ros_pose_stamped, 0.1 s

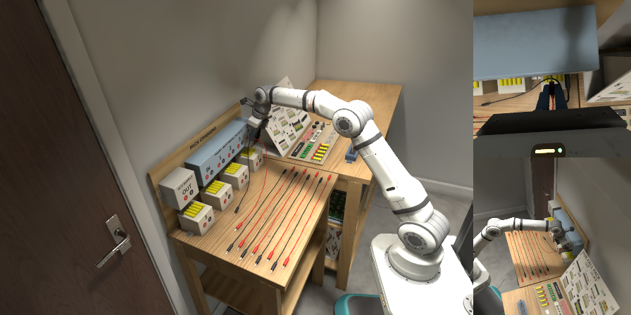R 620 -438 175, 32 -13 -94, -38 -93 1, 10. Base. Camera 454 681 821, 18 -81 -55, -98 -14 -12
pose: {position: {x: 0.6204, y: -0.4378, z: 0.1749}, orientation: {x: 0.966, y: -0.190, z: 0.171, w: 0.036}}
gripper: {position: 0.0096}
base: {forward: 0.0000, left: 0.0000, turn_left: 0.000}

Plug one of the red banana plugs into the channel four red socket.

pose: {position: {x: 0.6304, y: -0.4418, z: 0.1756}, orientation: {x: 0.966, y: -0.190, z: 0.172, w: 0.037}}
gripper: {position: 0.0003}
base: {forward: 0.0001, left: 0.0000, turn_left: 0.000}
